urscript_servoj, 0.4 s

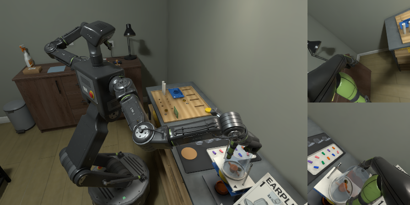R joints 110 116 -81 69 89 -78 -27, 189 -763 260, 3 1 -100, 93 -37 2, 87, tips 15 -4 125, 24 100 126, 6 95 126, -10 43 56, -22 42 51. L joints 62 114 -34 111 108 -76 7, 312 482 386, 0 0 -100, -100 0 0, 96, tips 15 12 123, 21 -106 124, 4 -106 125, -13 -107 122, -28 -104 102. Torso joints 391. Base. Camera -376 -891 815, 56 62 -55, 73 -68 -3
servoj([1.9264, 2.0243, -1.4128, 1.2091, 1.5620, -1.3661, -0.4736]) # right
rq_move(25) # right
set_thumb([0.015, -0.004, 0.125]) # right
set_index([0.024, 0.100, 0.126]) # right
set_middle([0.006, 0.095, 0.126]) # right
set_ring([-0.010, 0.043, 0.056]) # right
set_little([-0.022, 0.042, 0.051]) # right
servoj([1.0800, 1.9967, -0.5970, 1.9427, 1.8932, -1.3240, 0.1187]) # left
rq_move(0) # left
set_thumb([0.015, 0.012, 0.123]) # left
set_index([0.021, -0.106, 0.124]) # left
set_middle([0.004, -0.106, 0.125]) # left
set_ring([-0.013, -0.107, 0.122]) # left
set_little([-0.028, -0.104, 0.102]) # left
set_torso([0.391])
set_base([0.000, 0.000, 0.0000])

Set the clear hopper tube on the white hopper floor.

servoj([1.9327, 2.0324, -1.4392, 1.2131, 1.5690, -1.3463, -0.4773]) # right
rq_move(65) # right
set_thumb([0.015, 0.008, 0.127]) # right
set_index([0.023, 0.095, 0.127]) # right
set_middle([0.006, 0.088, 0.125]) # right
set_little([-0.021, 0.041, 0.051]) # right
set_base([0.000, 0.000, -0.0001])
